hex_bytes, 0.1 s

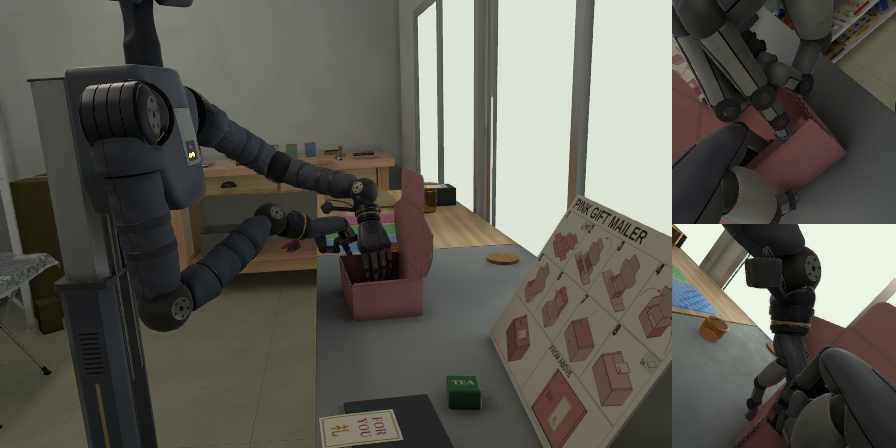R 8 353 1217, 48 85 20, 76 -52 40, 0, tips 21 45 80, 17 50 125, 6 44 74, -10 40 66, -22 39 60. L 62 421 1229, 6 100 0, -5 0 100, 5, tips 15 -37 123, 21 -58 124, 4 -57 124, -13 -57 121, -27 -57 109. Base. Camera 442, -1 22 97, 100 6 0

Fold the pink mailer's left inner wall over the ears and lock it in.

7F7833799800800800FFF8008008008008008008008008008008008008008008007FE8007E8800800800EFD80081A8008007E78007FF7E77FF7FE7E38078067EE802800800800
